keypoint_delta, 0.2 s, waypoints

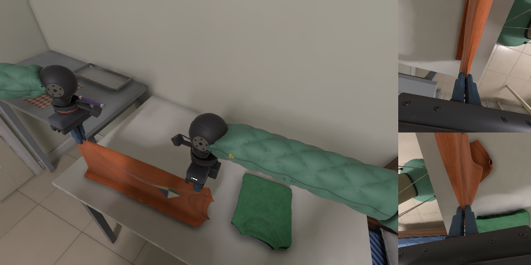R 44 530 302, -3 100 -7, 37 7 93, 4. L -346 530 454, -3 100 -6, -37 -7 -93, 4. Base. Camera 711, 6 71 70, 100 -9 0

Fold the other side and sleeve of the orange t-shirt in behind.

R491490479500500498496500490 L492490479498500498494500490 B500500500
